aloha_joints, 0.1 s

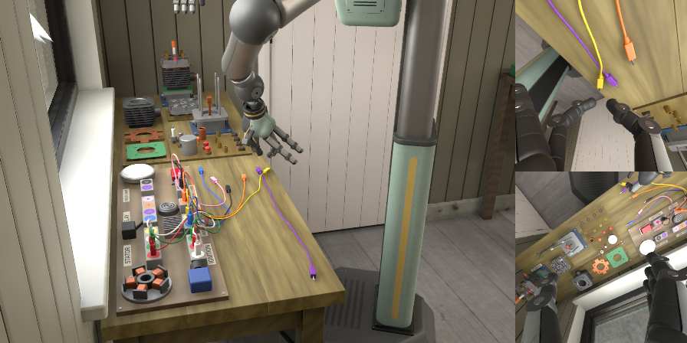R joints 127 -2 -118 79 -68 42 80, 546 39 454, 0 0 -100, 0 100 0, 126, tips 0 -75 145, 23 74 147, 0 74 147, -23 74 147. L joints 61 61 -108 119 -42 -14 -59, 300 186 70, -8 -37 -93, 97 -22 0, 14, tips 0 17 145, 23 -103 129, 0 -15 147, -23 -102 130. Torso joints 910. Base. Camera -32 1587 686, 22 -88 -43, -97 -24 -1
[1.059, 1.069, -1.892, 2.083, -0.725, -0.253, -1.022, 0.11, 0.000, 0.017, 0.145, 0.023, -0.103, 0.129, 0.000, -0.015, 0.147, -0.023, -0.102, 0.130, 2.223, -0.041, -2.064, 1.382, -1.189, 0.734, 1.401, 1.00, 0.000, -0.075, 0.145, 0.023, 0.074, 0.147, 0.000, 0.074, 0.147, -0.023, 0.074, 0.147, 0.910, 0.000, 0.000, 0.000]

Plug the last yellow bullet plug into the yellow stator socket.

[0.984, 1.090, -1.888, 2.003, -0.585, -0.096, -1.149, 0.15, 0.000, 0.020, 0.145, 0.023, -0.103, 0.129, 0.000, -0.018, 0.147, -0.023, -0.103, 0.129, 2.223, -0.042, -2.064, 1.381, -1.189, 0.734, 1.401, 1.00, 0.000, -0.075, 0.145, 0.023, 0.074, 0.147, 0.000, 0.074, 0.147, -0.023, 0.074, 0.147, 0.910, 0.000, 0.000, 0.000]
